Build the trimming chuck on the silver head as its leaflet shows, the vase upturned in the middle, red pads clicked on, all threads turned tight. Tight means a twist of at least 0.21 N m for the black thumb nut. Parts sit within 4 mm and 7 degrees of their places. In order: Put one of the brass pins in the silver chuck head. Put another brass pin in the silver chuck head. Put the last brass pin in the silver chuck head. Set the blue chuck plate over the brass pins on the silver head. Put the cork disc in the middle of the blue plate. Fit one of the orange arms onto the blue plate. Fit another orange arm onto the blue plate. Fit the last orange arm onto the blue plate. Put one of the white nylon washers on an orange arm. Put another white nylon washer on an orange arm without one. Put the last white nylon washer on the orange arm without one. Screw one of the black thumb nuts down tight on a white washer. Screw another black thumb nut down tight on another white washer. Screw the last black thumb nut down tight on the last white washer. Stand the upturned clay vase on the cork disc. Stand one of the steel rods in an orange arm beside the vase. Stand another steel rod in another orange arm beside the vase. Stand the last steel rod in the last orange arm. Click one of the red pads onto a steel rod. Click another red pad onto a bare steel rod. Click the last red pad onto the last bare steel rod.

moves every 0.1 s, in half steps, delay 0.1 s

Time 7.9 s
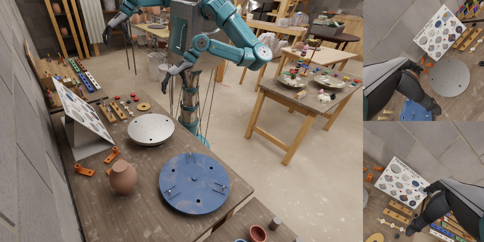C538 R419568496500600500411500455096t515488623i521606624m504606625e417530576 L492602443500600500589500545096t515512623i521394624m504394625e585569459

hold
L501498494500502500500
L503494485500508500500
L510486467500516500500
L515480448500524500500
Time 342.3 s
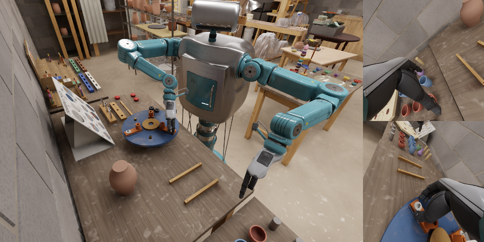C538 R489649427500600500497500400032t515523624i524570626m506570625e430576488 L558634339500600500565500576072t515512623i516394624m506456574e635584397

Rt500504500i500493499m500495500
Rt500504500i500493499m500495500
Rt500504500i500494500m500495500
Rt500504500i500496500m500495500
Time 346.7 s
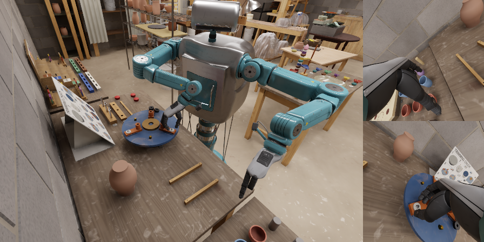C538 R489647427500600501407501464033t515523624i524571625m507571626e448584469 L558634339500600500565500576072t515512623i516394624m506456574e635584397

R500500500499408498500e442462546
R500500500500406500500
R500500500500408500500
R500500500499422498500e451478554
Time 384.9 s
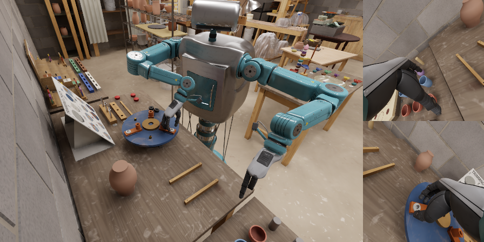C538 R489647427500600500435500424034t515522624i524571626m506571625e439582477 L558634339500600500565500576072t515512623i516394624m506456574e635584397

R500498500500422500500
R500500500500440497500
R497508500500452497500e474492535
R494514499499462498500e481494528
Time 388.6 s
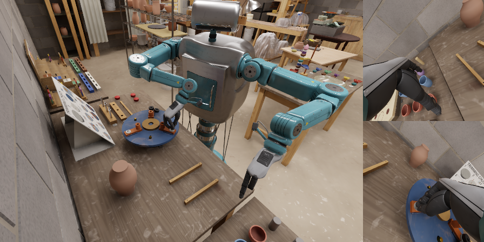C538 R489648428500600500412500453000t513541624i523544624m507550625e447588471 L558634339500600500565500576072t515512623i516394624m506456574e635584397

R500502500500536500500t503508498i500499500
R500502500500536500500t503509497i500501500m499496498e523510487
R500502500500538500500t503510497i499499500
R499502498501538502500t503505499i499499500m500498499e522500486
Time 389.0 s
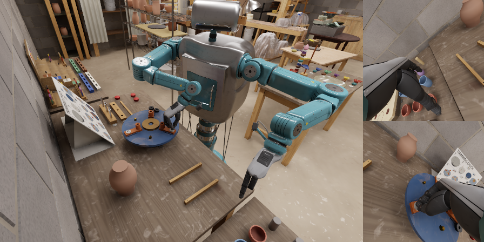C538 R490648428501600500402501479000t513542624i523546624m506550625e452591468 L558634339500600500565500576072t515512623i516394624m506456574e635584397

R497502500501534502500t503505499e517488486
R496502501500522500500t503506498i500501500m500497499
R497502502500508500500
Rt503506498i500499500
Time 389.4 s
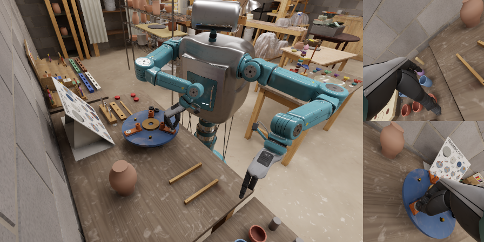C538 R490648428501600500400501495000t513541624i522545624m506550625e454590466 L558634339500600500565500576072t515512623i516394624m506456574e635584397

R498502501i500501500
R500500500500500500500t503508498m500497498
Rt503509497m500496498
Rt503509497
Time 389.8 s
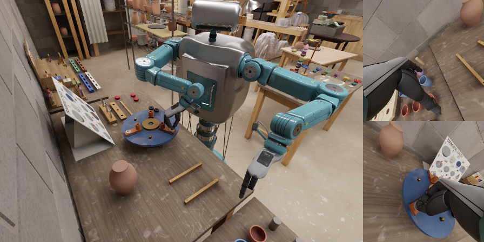C538 R490648428500600500400500496000t513542624i523547624m507550625e454590466 L558634339500600500565500576072t515512623i516394624m506456574e635584397

Rt503507498i499496499m499496498
R500500500t502505498i500496499m499497498
hold
hold
Ri499501500
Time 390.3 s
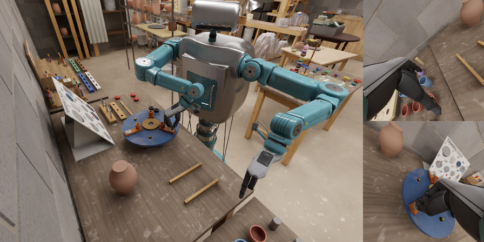C538 R490648428500600500400500495000t513542623i523546624m506550625e454590466 L558634339500600500565500576072t515512623i516394624m506456574e635584397

Rt502507498m500496499
R500502500500498500500t502504499i501505501m500499499
R498504501500496500500t502493500i503512502m500509500
R497498500500486500500t501483501i503521502m500519501
R497488500500472500500t501480501i502523502m500516501
R499488498500454500500i500516498m500513500e476488514
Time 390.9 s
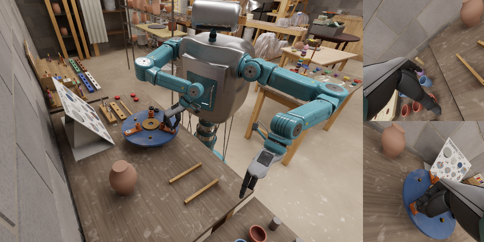C538 R489648428500600500401500488014t514532624i525559627m506563626e453588467 L558634339500600500565500576072t515512623i516394624m506456574e635584397

R499492498500434500500t501494500i498509498e461492525
R500498500500418500500e450484534
R500500500500410500500i499502500
R500500500500406500500
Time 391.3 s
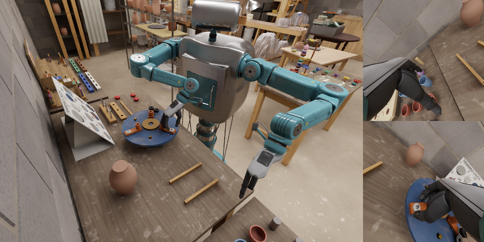C538 R489647427500600500419500441034t515522624i524571625m506572625e443585473 L558634339500600500565500576072t515512623i516394624m506456574e635584397

R500500500500406500500e439470558
R498500501499416498500
R498500501499432498500
R498504501500448497500e471486538
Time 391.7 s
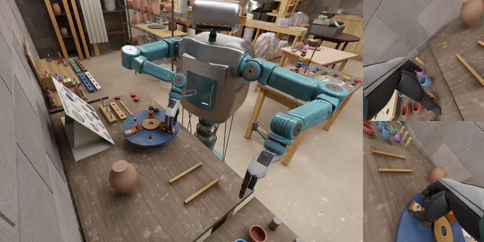C538 R489647428500600500470500405035t515522624i524572625m506572625e432580485 L558634339500600500565500576072t515512623i516394624m506456574e635584397

R497512500502458499500
R496514498500470500500
hold
hold
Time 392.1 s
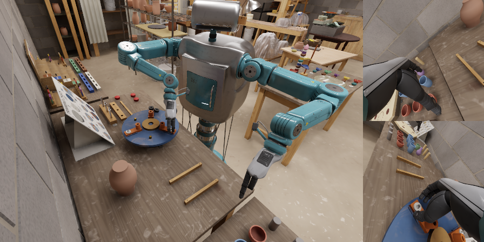C538 R489649427500600500497500400035t515522624i524572625m506572625e429579489 L558634339500600500565500576072t515512623i516394624m506456574e635584397

Rt500501500
Rt500506500i500496500m500495500
R501500502502500499500
Rt500505500i500496500m500495500
R502500499t500504500i500496500m500495500
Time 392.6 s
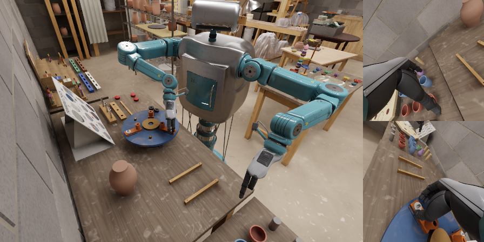C538 R489649428501600500497500400026t515527624i524568625m506567625e429579489 L558634339500600500565500576072t515512623i516394624m506456574e635584397

Rt500504500i500496500m500495500
Rt500504500i500496500m500495500
Rt500504500i500496500m500495500
Rt500504500i500496500m500495500
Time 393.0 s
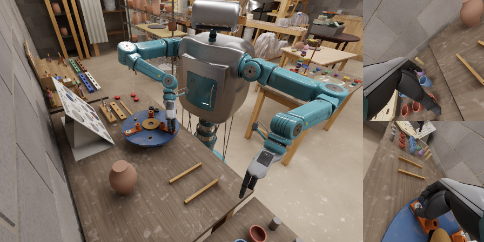C538 R489649427501600500497500400016t516531624i524563625m506562625e429579489 L558634339500600500565500576072t515512623i516394624m506456574e635584397

Rt500504500i500496500m500495500
Rt500504500i500495500m500495500
Rt499505500i500495500m501495500
Rt499505500i500495500m501495500
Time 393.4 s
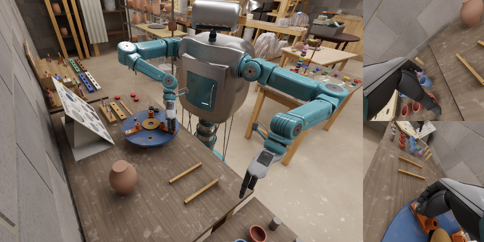C538 R489649428501600500497500400005t516536625i524558625m506555625e429579489 L558634339500600500565500576072t515512623i516394624m506456574e635584397

R500500500500508500500t500505500i500495500m500496500
R500500500500522500500t500500499i500495500m500500499
R500500500500534500500t501508497i499497499m499496498
R500500500500538500500t502521492i498493496m499490495
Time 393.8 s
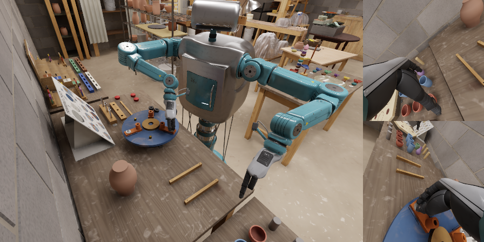C538 R489649428501600500487500401000t515538625i524552626m507553625e431581487 L558634339500600500565500576072t515512623i516394624m506456574e635584397

R500500500500536500500t503528487i497489494m498486493
R500502500500536500500t502521491i498493497m499492496e522506473
R500502497501538502500t501514495i499497499m498495498
R502502499501538502500t500509497i499500500m498497499
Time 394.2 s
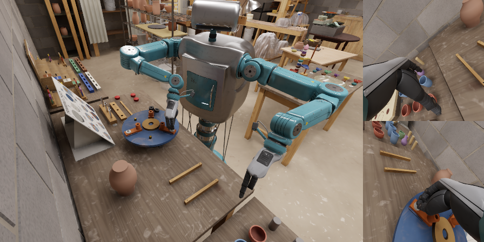C538 R489648428501600500461501408000t516544623i523549624m507548624e435582481 L558634339500600500565500576072t515512623i516394624m506456574e635584397

R499504498500536500500t500503499i500501500m500499500
R497504500500536500500
R499502498501538502500
R499502498501538502500
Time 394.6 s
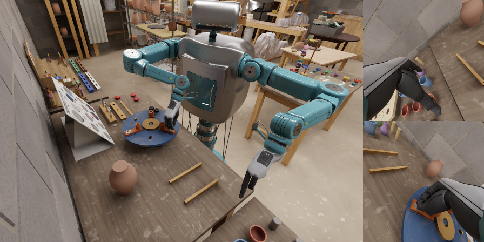C538 R489648428501600500438501422000t516543624i523551624m506549624e440586476 L558634339500600500565500576072t515512623i516394624m506456574e635584397

R497502500501538502500e527510479
R498504501500536500500m500499499
R498504501501536502500e525504480
R498504501501538502500
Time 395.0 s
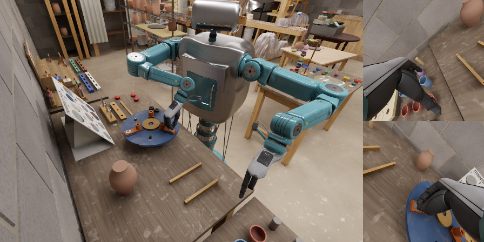C538 R490648428501600500419501441000t516543624i523551624m506549624e445587472 L558634339500600500565500576072t515512623i516394624m506456574e635584397

R497502500501538502500e525506480
R498502501500536500500
R498502501500536500500
R498504501501538502500
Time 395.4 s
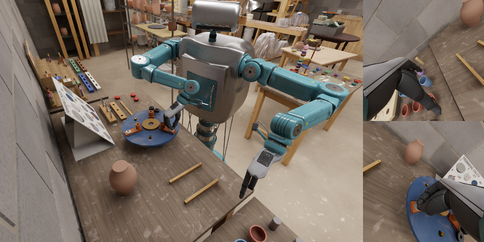C538 R490648428501600500406501465000t516543623i523551624m506549624e450590469 L558634339500600500565500576072t515512623i516394624m506456574e635584397

R498504501501538502500e523508487
R498504501500538500500e519492488
R498502501500528500500
R497502502503514500500
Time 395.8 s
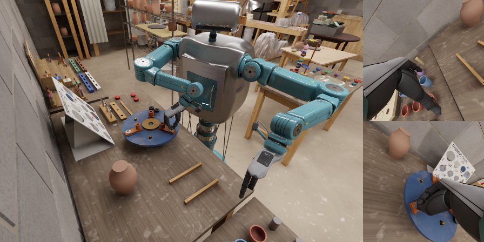C538 R490648427501600499400501491000t516543623i523551624m506549624e454590466 L558634339500600500565500576072t515512623i516394624m506456574e635584397

hold
hold
R498504501500500500500
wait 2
R500500500
